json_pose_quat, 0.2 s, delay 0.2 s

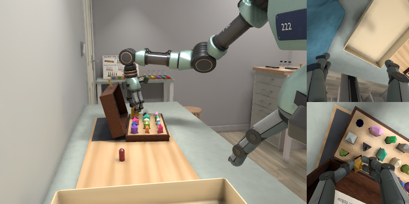R 459 -583 80, -12 -5 -99, -42 91 0, 14, tips 0 -16 145, 12 15 147, -12 16 146. L 364 281 189, 0 -26 -97, 50 -84 22, 126, tips 0 75 145, 12 -74 147, -12 -74 147. Base. Camera 566 505 348, -17 -96 -21, -99 17 0
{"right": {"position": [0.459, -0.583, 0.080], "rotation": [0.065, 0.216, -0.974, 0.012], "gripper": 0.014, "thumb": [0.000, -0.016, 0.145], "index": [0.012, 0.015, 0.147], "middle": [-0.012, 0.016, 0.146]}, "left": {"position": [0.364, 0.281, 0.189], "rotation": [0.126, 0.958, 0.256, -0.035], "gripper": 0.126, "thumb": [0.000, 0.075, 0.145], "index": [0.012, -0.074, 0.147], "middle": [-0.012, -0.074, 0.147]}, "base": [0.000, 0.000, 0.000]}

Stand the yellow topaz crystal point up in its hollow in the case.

{"right": {"position": [0.458, -0.583, 0.067], "rotation": [0.056, 0.187, -0.981, -0.001], "gripper": 0.000, "thumb": [0.000, -0.008, 0.143], "index": [0.012, 0.009, 0.145], "middle": [-0.012, 0.010, 0.145]}, "left": {"position": [0.363, 0.281, 0.189]}}
